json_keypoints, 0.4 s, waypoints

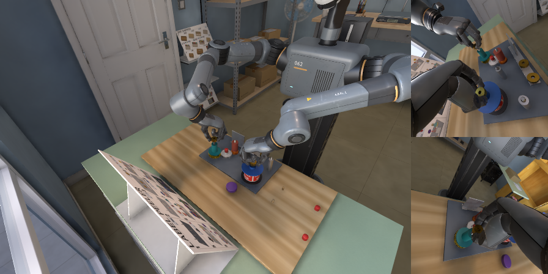R 572 -172 119, 0 0 -100, -85 53 0, 18, tips 17 30 123, 25 65 125, 6 64 124, -14 42 56. L 569 24 112, 0 0 -100, -28 96 0, 18, tips 17 -30 123, 25 -65 124, 6 -64 124, -13 -41 62. Base. Camera 1032 288 662, -52 -57 -64, -70 71 -6
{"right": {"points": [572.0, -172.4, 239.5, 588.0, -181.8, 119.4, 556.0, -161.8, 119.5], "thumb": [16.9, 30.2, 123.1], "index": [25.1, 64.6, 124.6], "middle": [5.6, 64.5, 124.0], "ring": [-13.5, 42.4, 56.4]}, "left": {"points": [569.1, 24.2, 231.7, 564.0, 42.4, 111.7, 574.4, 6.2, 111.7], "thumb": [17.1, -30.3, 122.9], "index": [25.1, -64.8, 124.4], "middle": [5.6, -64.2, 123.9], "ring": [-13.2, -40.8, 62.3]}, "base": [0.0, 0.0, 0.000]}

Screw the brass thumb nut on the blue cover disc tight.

{"right": {"points": [574.3, -171.8, 235.2, 582.0, -179.1, 115.2, 562.6, -167.0, 115.4], "thumb": [19.4, 50.7, 116.0], "index": [24.1, 53.6, 120.6], "middle": [5.6, 54.5, 120.0], "ring": [-13.4, 42.4, 56.4]}, "left": {"points": [569.9, 23.2, 232.2, 574.0, 35.0, 112.3, 566.7, 13.1, 112.1], "thumb": [18.1, -44.7, 118.5], "index": [24.1, -55.3, 121.4], "middle": [5.6, -56.2, 121.0], "ring": [-13.3, -41.3, 58.0]}}
